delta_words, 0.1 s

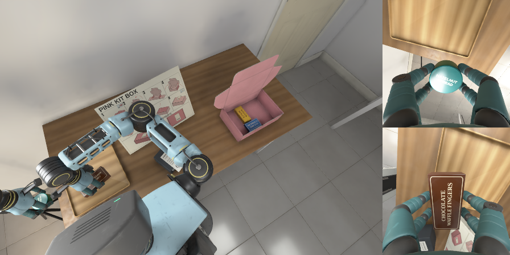R -387 737 94, 1 100 0, -74 0 67, 50, tips 19 -33 131, 19 34 131, -19 33 131, -19 -33 131. L -569 739 19, 0 100 0, 73 0 -68, 41, tips 19 28 131, 19 -29 131, -19 -28 131, -19 27 131. Base. Camera 898, 1 91 42, 100 -1 0

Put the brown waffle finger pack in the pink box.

R right 1 tipaway 0 close 15t500508499i500487497m500487498r500513498 L right 1 up 1 tipaway 0 close 15t500492498i502513497m502513497r502487497 B495489497
